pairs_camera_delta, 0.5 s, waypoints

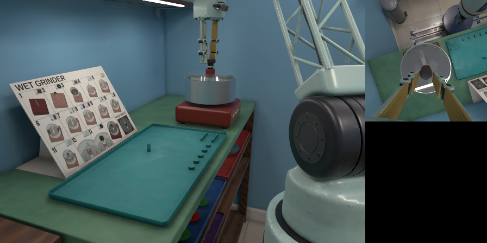R 114 -284 1268, 0 95 30, -72 21 -66, 47. Base. Camera 408, 0 -95 -31

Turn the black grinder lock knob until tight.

position x=+14 y=+2 z=-4 rotation rx=+0.5 ry=+0.0 rz=+0.1 | base forward=+0 left=+0 turn_left=+0.0
